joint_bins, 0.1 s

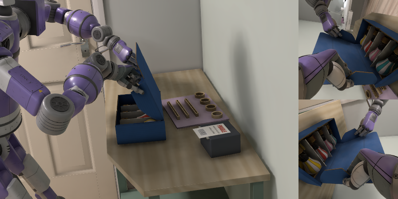R joints 66 28 -71 117 19 -57 -15, 481 59 205, 74 -3 -67, 8 100 4, 0, tips 14 30 124, 18 44 122, 7 45 63, -10 43 56. L joints 8 86 -15 119 83 -14 -68, 462 307 205, 72 14 -68, -23 97 -5, 0, tips 13 -27 125, 22 -40 122, 6 -44 63, -10 -43 56. Torso joints 499. Base. Camera 633 -1491 815, -8 92 -39, 100 4 -9

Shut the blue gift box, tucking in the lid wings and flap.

127 128 128 129 126 127 128 0 128 128 128 128 128 128 128 128 128 128 128 128 119 124 139 128 127 125 125 0 128 128 128 128 128 128 128 128 128 128 128 128 128 128 128 128
